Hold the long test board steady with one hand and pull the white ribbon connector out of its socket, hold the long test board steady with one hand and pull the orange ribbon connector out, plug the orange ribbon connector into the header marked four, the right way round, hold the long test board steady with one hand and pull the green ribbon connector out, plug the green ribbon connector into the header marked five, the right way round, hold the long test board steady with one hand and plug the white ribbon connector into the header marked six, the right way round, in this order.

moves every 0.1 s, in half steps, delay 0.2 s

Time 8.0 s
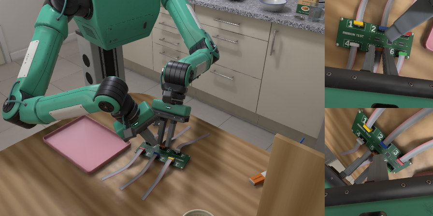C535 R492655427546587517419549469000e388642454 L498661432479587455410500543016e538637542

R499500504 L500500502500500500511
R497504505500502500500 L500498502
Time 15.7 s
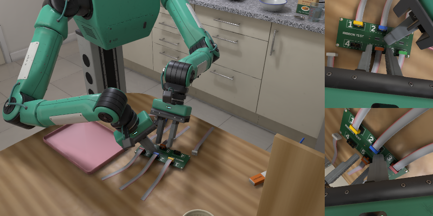C535 R491664429548586516419551470000e385646458 L499662432478587456411500545027e538636542

hold
hold
L500500502500500500473
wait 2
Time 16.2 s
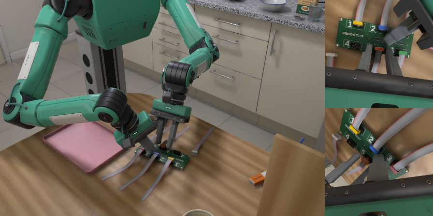C535 R491664429548586516419551470000e385646458 L498662432478587456411500545027e538636542

hold
hold
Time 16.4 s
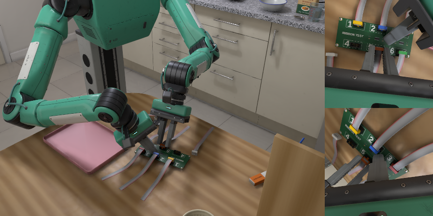C535 R491664429548586516419551470000e385646458 L498662432478587456411500545016e538636542

L500498500
L500496500
L500492500
L500488500
L500482500
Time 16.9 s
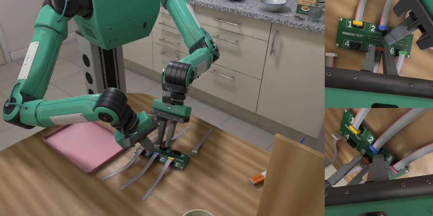C535 R491664429548586516419551470000e385646458 L498662432478587456411500545016e538636541

L502478500
L511480496
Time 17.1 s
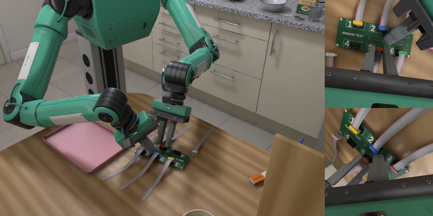C535 R491664429548586516419551471000e385646458 L498661432478587457411500545016e538635541

L524494491
L536498483
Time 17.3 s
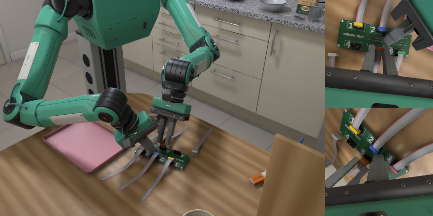C535 R491664429548586516419551470000e385646458 L499658432478587456411500546016e539634541

L543502478
L539506479
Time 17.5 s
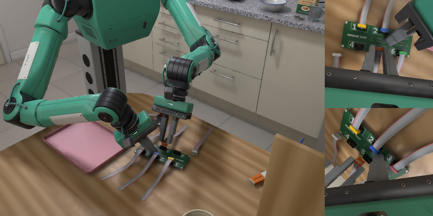C535 R491664429548586516419551470000e385646458 L501658431478587456411500546016e539633541

L529508485
L518506493
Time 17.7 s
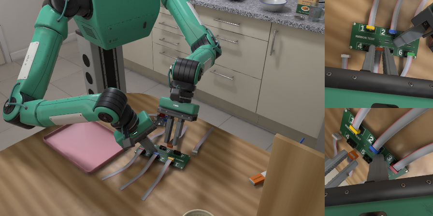C535 R491664429548586516419551470000e385646458 L506658428477587456411500545016e540631539

hold
hold
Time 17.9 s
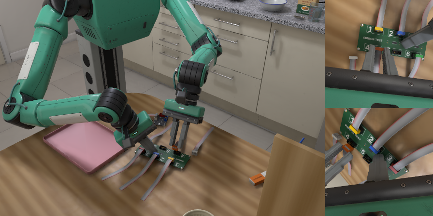C535 R491664429548586516419551470000e385646458 L508659426477587456411500545016e540630539

hold
L500502500498502502500
